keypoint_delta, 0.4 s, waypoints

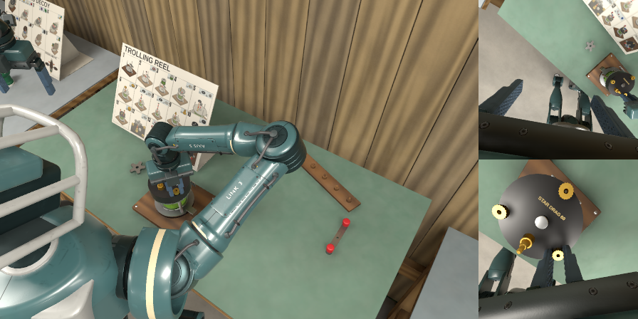R -202 845 604, 0 100 0, 96 0 30, 17. L -536 575 723, 0 100 -1, 99 0 -11, 110. Base. Camera 990, -2 77 64, 100 3 0

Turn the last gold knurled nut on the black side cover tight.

R500500500511499531488499471 L500500499500500502500499502 B500500500
